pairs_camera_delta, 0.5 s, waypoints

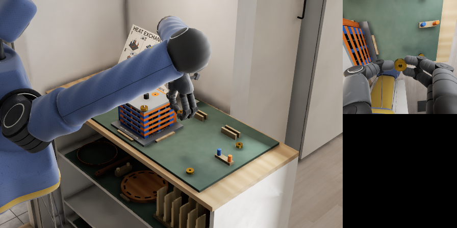R 34 3 2012, 0 86 51, 53 43 -73, 18, tips 0 -23 158, 15 19 160, -15 17 160. Camera 1247, 0 -85 -52

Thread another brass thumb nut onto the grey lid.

position x=-59 y=-69 z=+110 rotation rx=+0.5 ry=-27.3 rz=-16.3 grip=-15 thumb thumb_x=+0 thumb_y=+7 thumb_z=-3 index index_x=+0 index_y=-7 index_z=-3 middle middle_x=+0 middle_y=-5 middle_z=-2
